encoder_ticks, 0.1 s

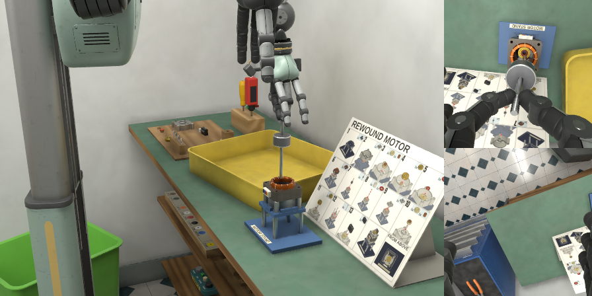R joints 8 133 -14 105 -74 40 13, 362 -561 1348, 0 0 -100, 0 100 0, 126, tips 0 -75 145, 23 74 147, 0 74 147, -23 74 147. L joints 102 0 -106 92 -69 10 109, 473 -96 1128, 2 -8 -100, -28 96 -8, 1, tips 0 9 145, 23 -79 145, 0 -9 146, -23 -78 145. Torso joints 935. Base. Camera 241 -1492 1528, 6 94 -32, 100 -7 -3
2139,3560,1891,3244,1208,2501,2191,126,0,-75,145,23,74,147,0,74,147,-23,74,147,3203,2043,841,3090,1264,2156,3292,1,0,9,145,23,-79,145,0,-9,146,-23,-78,145,935,0,0,2048

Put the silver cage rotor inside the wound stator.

2140,3560,1891,3245,1208,2501,2192,126,0,-75,145,23,74,147,0,74,147,-23,74,147,3185,2050,833,3098,1280,2130,3292,0,0,-14,132,23,-79,145,0,26,123,-23,-77,145,935,0,0,2048
